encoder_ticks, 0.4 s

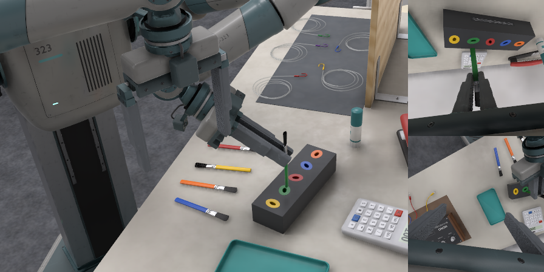R joints 121 10 -97 74 -61 97 -115, 614 9 1110, 0 0 -100, 0 100 0, 128. L joints 110 26 -113 135 63 -114 146, 564 229 944, 61 54 -58, -66 75 0, 11. Torso joints 581. Camera 1238 -274 1615, -72 37 -59, 52 85 -11
3419,2157,949,2892,1356,3152,735,128,3302,2342,757,3581,2770,756,3706,11,581

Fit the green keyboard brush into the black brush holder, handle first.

3420,2156,950,2891,1356,3153,735,128,3317,2316,741,3568,2820,759,3760,0,581
